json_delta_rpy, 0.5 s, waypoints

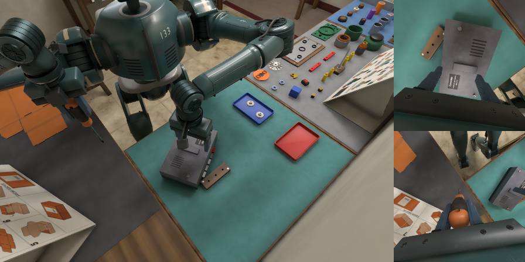R 296 -241 248, -1 1 -100, 12 99 0, 32. L 416 22 95, 0 1 -100, -73 -68 -1, 78. Base. Camera 756 -77 676, -53 18 -83, 39 92 -5

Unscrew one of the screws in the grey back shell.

{"right": {"position": {"x": -4.4, "y": -53.5, "z": 1.3}, "rotation": {"roll": -0.4, "pitch": 0.0, "yaw": 0.0}, "grip": 0.00}, "left": {"position": {"x": -5.1, "y": -15.3, "z": -0.7}, "rotation": {"roll": -0.4, "pitch": 0.4, "yaw": 2.5}}, "base": {"forward": -0.2, "left": 0.0, "turn_left": 0.0}}
